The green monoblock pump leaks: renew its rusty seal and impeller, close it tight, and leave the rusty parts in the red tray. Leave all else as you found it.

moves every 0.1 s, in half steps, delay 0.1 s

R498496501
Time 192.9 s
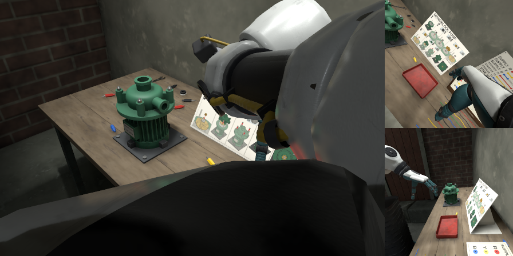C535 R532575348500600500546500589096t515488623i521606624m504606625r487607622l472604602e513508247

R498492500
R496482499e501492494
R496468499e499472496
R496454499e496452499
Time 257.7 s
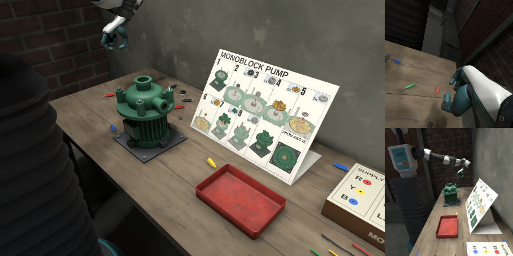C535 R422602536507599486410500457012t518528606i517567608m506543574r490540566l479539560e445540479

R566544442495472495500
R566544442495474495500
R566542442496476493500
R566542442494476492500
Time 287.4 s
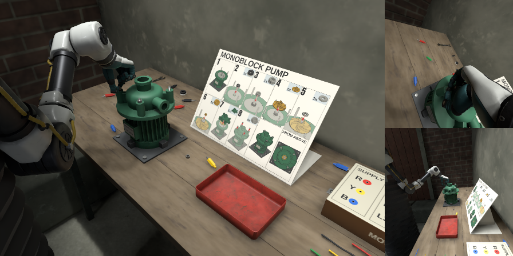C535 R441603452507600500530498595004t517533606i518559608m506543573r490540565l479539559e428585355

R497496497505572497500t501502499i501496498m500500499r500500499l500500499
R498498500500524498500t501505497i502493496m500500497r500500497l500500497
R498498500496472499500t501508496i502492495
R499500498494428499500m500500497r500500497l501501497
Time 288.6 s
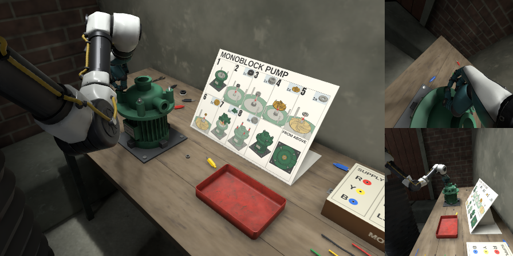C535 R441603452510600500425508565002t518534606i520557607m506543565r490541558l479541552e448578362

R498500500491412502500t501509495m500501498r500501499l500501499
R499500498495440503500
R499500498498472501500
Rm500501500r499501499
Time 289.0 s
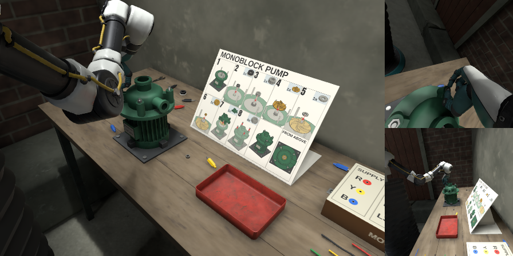C535 R440603452509600500402508515002t518534606i520557607m506544563r490542557l478542551e449569375

hold
hold
R500500498502524500500t500505497i500495498
R500500498504554499500t500501500i500499500
R500500498507584498500t500498500i500502500
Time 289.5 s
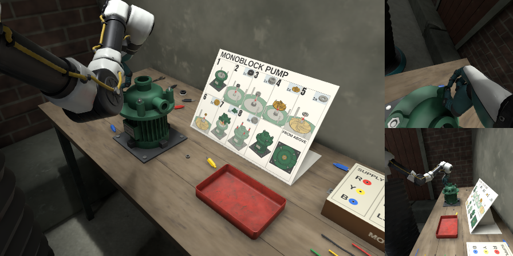C535 R441603453508600500402508521002t518534606i520557607m506545563r490543556l478542551e449569375

R500500498509606498500t500495501i500504500
R499500498510614500500t500495501i500504499
R499496498512616501500t500497500i500503500
R499496496513614499500t500500499i499503500m500499505r501498504l501498503
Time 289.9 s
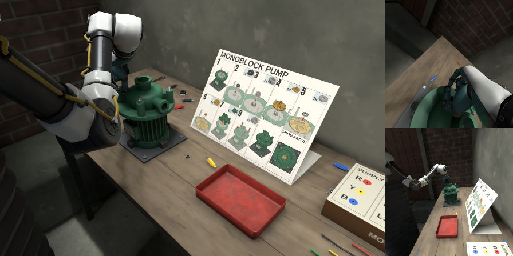C535 R441604453509600499439506579008t518530607i520561607m506545563r490543556l478542551e448579361

R499496496511610497500t499503500i498499501m500498511r500498509l501497507
R497496497509610496500t499505500i499496501m500499510r500498509l501498508
R497496497509612498500
R497496497509600498500t500504500i501495500l500500502
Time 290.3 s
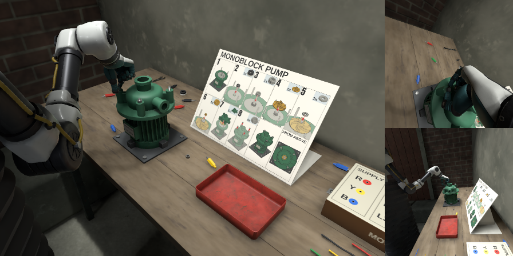C535 R442603452508600499516500599006t518531607i518561608m506543572r490540564l479539557e429584355

R499496498509582496500t500499499i500499499
R499498498503536497500t501502498i501496497m500500499r500501499l500500499
R498498500499482498500t501506496i501493495m500500497r500500497l500500497
R500496500494436500500t501508496i501491495l501500497
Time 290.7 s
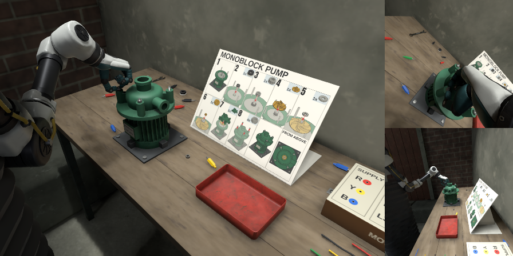C535 R441603452508600500565495576003t517533606i518559608m506544574r490540565l479539559e417583358

R498496500492406500500i501493496m500500497r500500497
R498496500492392500500t501509496i502491497m500500497r500500497l501501498
R498496501492388500500m500500497l501501498
R496498501489388501500m500500497r500500497l500500498
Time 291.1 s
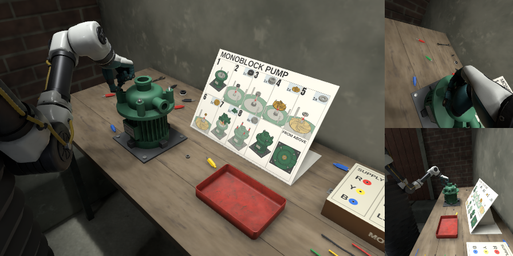C535 R441603452509600499511500599002t518533606i519558607m506544570r490540562l479539556e429584355

R496498499489390501500t501509495m500500497l500500498
R496498499489386501500i500492496m500500497r500501497l500500498
R496498499489382501500
R497498497491388502500m500501497r500501498l500501498
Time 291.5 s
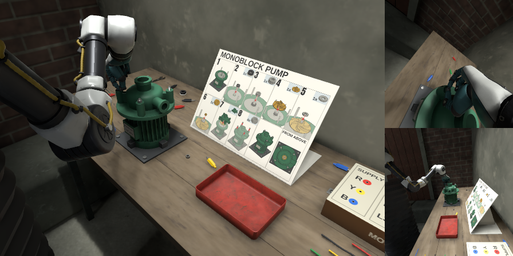C535 R441603453510600499435507576002t518534606i519557608m506544566r490540559l479540553e448578362

R497498497493408502500
R497498497495442503500t500506497i501495497m500500499
R499498498500494502500t500501499i500499499m500499501r500500501l500499501
R500498498504546501500t500498500i500501500m500499502
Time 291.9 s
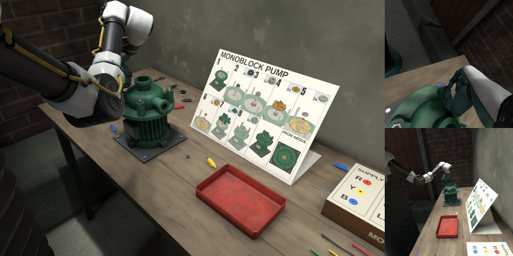C535 R441603453509600500403509521002t518534606i518557608m506545563r490541557l478541551e449569374

R500498498506586500500t500496500i500504500
R499498498509608498500t500494502i499504500
R499496496511614499500t500497500
R497494497513614499500i499503500m500500502r500500502l501500502
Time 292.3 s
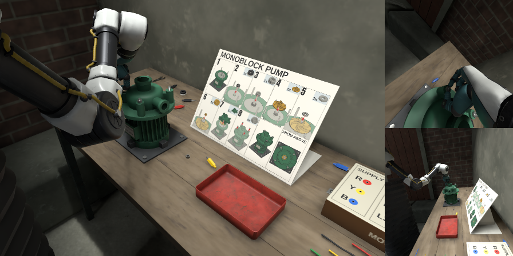C535 R441604453509600499427507568007t518530607i518561608m507544565r490541558l478540552e450577363

R497496497511612499500t500501499i500502500m500500505
R499498498511608499500t500505500i501495500m500500509r500499508l500499507
R499496498511610499500i501495500
R499496496509610498500t500504500i501495500l500500504
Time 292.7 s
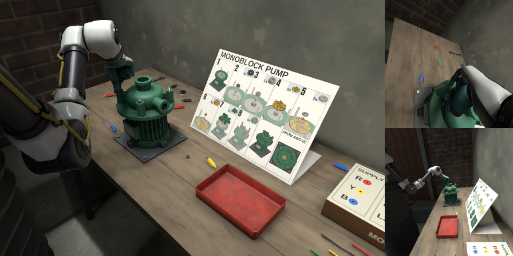C535 R441603452508600500500500600008t518530606i518562608m507543570r490540561l479539556e433584355

R497496497507596498500t500501500i500499500
R496498499505574495500t500501498i500497498m500500499r500501499l501500499
R497498497503524497500t501505497i501494497m500500497r500500497l501500497
R498496500498472500500t501507496i502492496
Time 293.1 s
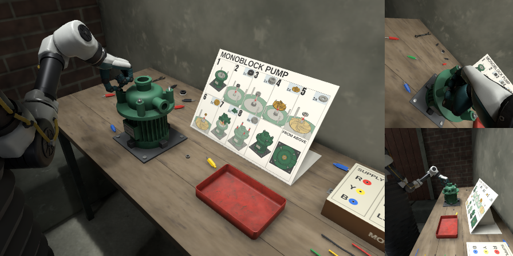C535 R441603452508600500563495577003t518533606i519559608m507543574r490540566l479539559e417583358

R500498498492430500500i501493496m500500497r500500497l501500497
R500498500490402500500t501509496i501491496m500500497r500500497l500500497
R498498500492390500500m500500497
R498498500492390500500t500509496m500500497r500500497l500500498
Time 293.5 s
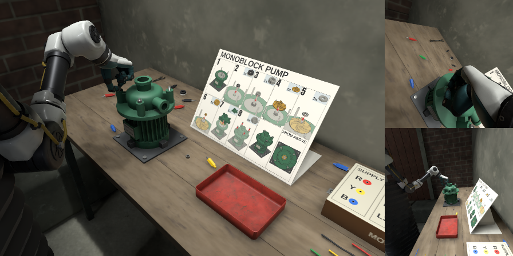C535 R441603452509600499526499596002t518533606i519558607m507544570r491540562l479539556e426584356

R498500500490388500500m500500497l500501498
R498500500489388501500m500500497r499500497
R498500500489386501500
R498500500489384501500m500500497r500501498l500501498
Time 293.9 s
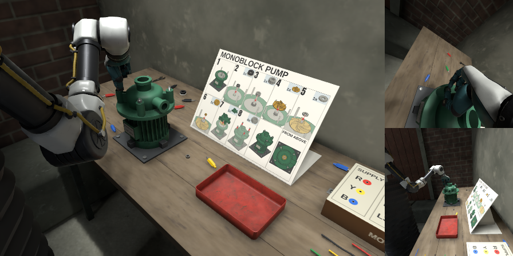C535 R441603452510600499448505585002t518533607i519557607m507544566r490540559l479540553e445580359

R498498500489390501500
R498498500491412502500
R498498500495452503500t500505497i501495498m500501500
R500498500501506502500t500501500i500499500m500500501r500500501l500500501
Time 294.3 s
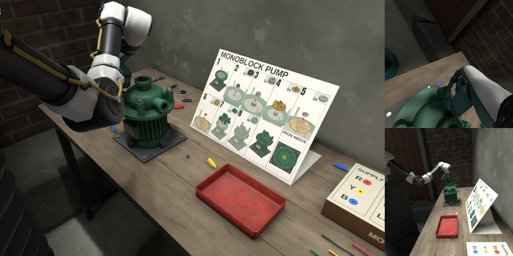C535 R441603452510600499404509527002t518533607i519557607m507544563r490541557l478541551e449570373

R500498498506554500500t500498500i500502500
R501500496509592498500t499495501i499504500
R501498496510610500500t500495501i500504499
R499496498510616500500t500498500i500503500
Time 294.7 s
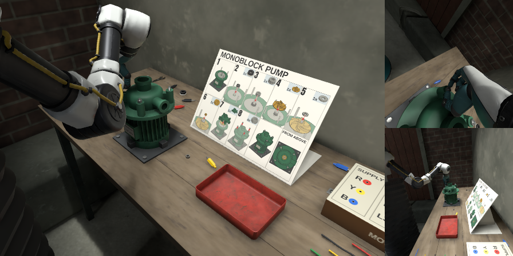C535 R441603453509600499416508554005t518531607i518560607m507544564r491541558l478541552e451574367

R497496497511614499500i500502500m500500501r500499500
R497496497511612499500m500500505r500499504l501499503
R499496498511610499500t499506500i500496501m500500510r500500508l501498507
R499496498511610499500
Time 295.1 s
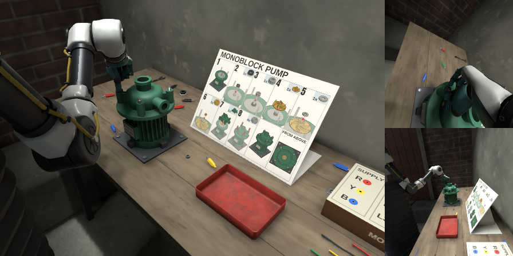C535 R441603452508600499484502599009t518529607i518563607m507543566r491540559l478540553e437583356

R497498495509610496500i500495500
R497496497507592496500t500500499i500499499
R496496499507568498500t501503497i501496497m500500498r499500499l500501499
R498498500504540499500t502506495i502493495m500500497r499500497l500500497
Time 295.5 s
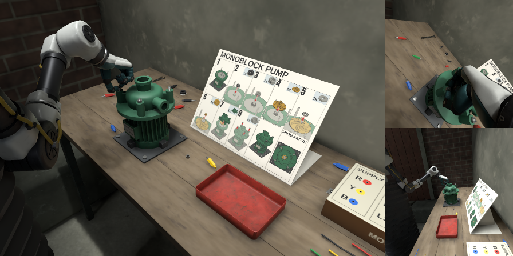C535 R441603452508600500556496583003t517533607i518559608m507544574r491540566l479539559e419583357

Rt501507496i501492496m500500497
Rt501509496i501492497m500500497r500500497l501500497
Rm500500497r500500497
R499498498499496498500m500500497l501501498
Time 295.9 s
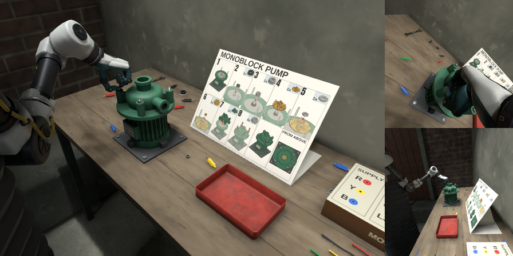C535 R441603452508600500569494572002t517533606i519558607m507544571r490540563l479539556e416582358

R498498500496474499500m500500497r500500497l500500498
R498498500494448500500m500500497l500500498
R498498500494420500500
R498498500492400500500m500500497r500501498l500501498
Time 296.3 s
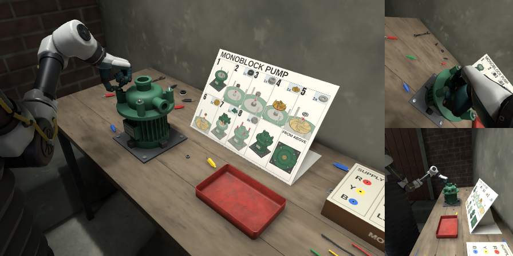C535 R441603452509600499555496584002t517534606i518558607m507544567r490540559l479540553e419583357

R498498500492392500500
R498498501489390501500
R496500501489390501500t501509495m500501499r500501499l500501499
R496498499489390501500
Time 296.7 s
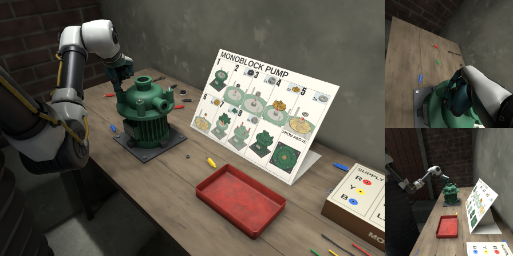C535 R441603452509600499482502598002t518534606i519557607m507544564r490541557l478540551e437583356

R496498499489386501500
R496500499489384501500r500501499l500501500
R496500499491396502500
R497498497493420502500t501508496i501493497
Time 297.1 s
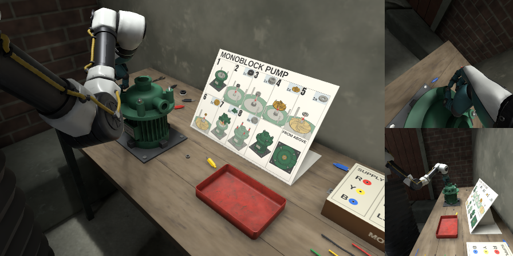C535 R441603453510600500415508552002t518534606i519558607m507545563r490542557l478542551e450574367

R497498497496466501500t500504498i500497499
R499498498500518500500t500499500i500500499r500499500l500499500
R500500498504566499500t500497500i500502500
R500500498508598500500t500495502i499505500
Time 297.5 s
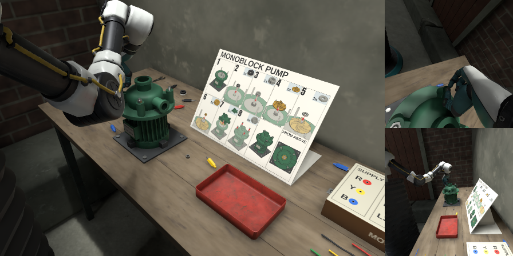C535 R441603453509600500404509527003t518533606i518558607m507545563r490542556l478542551e450570373

R501498496510614500500t500496501
R499494496513616499500t500499499m500500501r500500501
R499494498511616499500i500502501m500499505r500499504l501498502
R498496500511610499500t500501499m500498507r500499503l501498505
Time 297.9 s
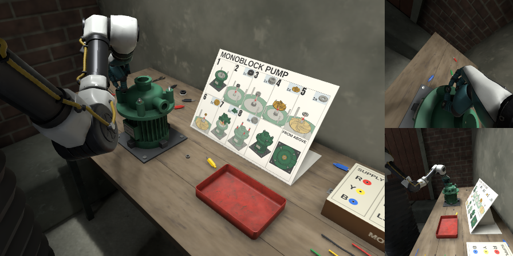C535 R441603452509600499450505586010t518529607i518562607m507545563r490541556l478541551e446580359

R499496498511610499500t500505500i501496501m499499510r500499508l501498508
R499496496511612499500i500495500
R499496498509608496500t500504500i500495500l500500504
R499496498507590496500t500499500i500499499
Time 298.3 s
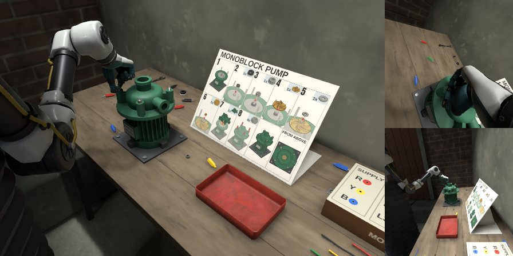C535 R441603452507600499527499596004t518533606i518560608m506543574r490540564l479538558e426584355

R496496499505558497500t501502498i501496497m500501499l500501499
R498496500500504498500t501505497i502493496m500500497r500500497l501500497
R500496500496454499500i501493497l501501497
R500498498494416500500i500495498m500500497r500500497l501501497
